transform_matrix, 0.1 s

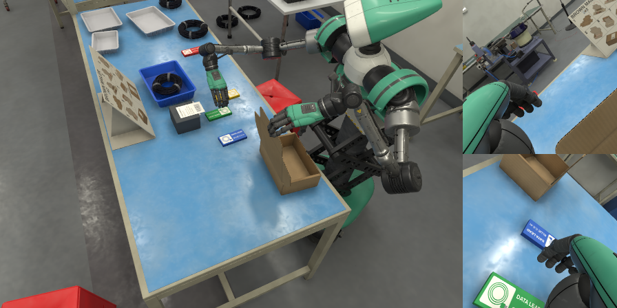R 587 -241 851, 0 0 -100, -14 99 0, 76, tips 15 2 124, 21 93 126, 4 93 125, -13 93 121, -28 94 108. L 516 241 1090, 22 -16 -96, -93 25 -26, 83, tips 15 3 124, 21 -96 126, 4 -96 125, -13 -96 122, -28 -97 106. Base. Camera 904 855 1794, -21 -61 -76, -95 31 1
right matrix: -0.989 -0.145 -0.001 0.587 -0.145 0.989 0.000 -0.241 0.001 0.000 -1.000 0.851; gripper: 0.076; thumb: 0.015 0.002 0.124; index: 0.021 0.093 0.126; middle: 0.004 0.093 0.125; ring: -0.013 0.093 0.121; little: -0.028 0.094 0.108
left matrix: -0.283 -0.933 0.224 0.516 -0.955 0.251 -0.159 0.241 0.092 -0.259 -0.961 1.090; gripper: 0.083; thumb: 0.015 0.003 0.124; index: 0.021 -0.096 0.126; middle: 0.004 -0.096 0.125; ring: -0.013 -0.096 0.122; little: -0.028 -0.097 0.106
base: 0.000 0.000 0.000

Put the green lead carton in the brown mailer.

right matrix: -0.988 -0.155 -0.001 0.593 -0.155 0.988 0.000 -0.247 0.001 0.001 -1.000 0.808; gripper: 0.070; thumb: 0.015 0.005 0.124; index: 0.021 0.091 0.126; middle: 0.004 0.090 0.125; ring: -0.013 0.090 0.121; little: -0.028 0.091 0.108
left matrix: -0.283 -0.933 0.224 0.516 -0.955 0.251 -0.159 0.241 0.092 -0.259 -0.962 1.089; gripper: 0.084; thumb: 0.015 0.002 0.124; ring: -0.013 -0.097 0.122
